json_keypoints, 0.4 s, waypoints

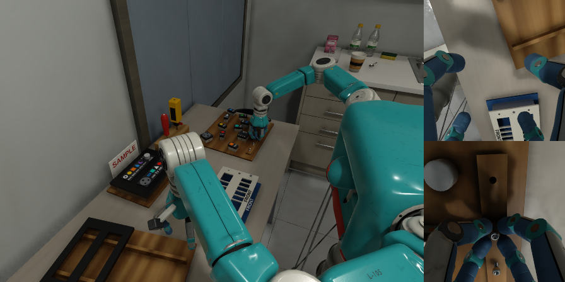R 397 -438 31, 0 0 -100, -50 86 0, 12, tips 0 -12 123, 13 0 123, 0 13 123, -13 0 123. L 491 270 247, -1 -1 -100, 91 40 -1, 76, tips 0 45 123, 44 0 123, 0 -45 123, -44 0 123. Base. Camera 349 615 757, 20 -78 -59, -97 -25 0
{"right": {"points": [396.8, -438.3, 150.5, 404.9, -451.9, 30.5, 388.9, -424.5, 30.5], "thumb": [0.0, -12.0, 123.2], "index": [13.4, 0.0, 122.9], "middle": [0.0, 13.1, 122.9], "ring": [-13.0, 0.0, 123.1]}, "left": {"points": [492.2, 270.4, 367.2, 535.4, 289.0, 246.7, 447.3, 250.1, 247.6], "thumb": [0.0, 44.9, 123.2], "index": [44.1, 0.0, 123.1], "middle": [0.0, -44.8, 123.1], "ring": [-44.3, 0.0, 123.2]}, "base": [0.0, 0.0, 0.000]}

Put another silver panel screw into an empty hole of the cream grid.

{"right": {"points": [396.8, -438.2, 150.6, 401.9, -446.9, 30.6, 391.9, -429.6, 30.6], "thumb": [0.0, -7.7, 122.2], "index": [6.9, 0.0, 123.0], "middle": [0.0, 9.0, 122.7], "ring": [-6.0, 0.0, 123.2]}, "left": {"points": [492.3, 270.5, 367.1, 535.6, 289.2, 246.7, 447.3, 250.2, 247.6], "thumb": [0.0, 44.2, 123.0], "index": [44.4, 0.0, 123.1], "middle": [0.0, -45.1, 123.1], "ring": [-44.6, 0.0, 123.2]}, "base": [0.2, 0.0, 0.000]}
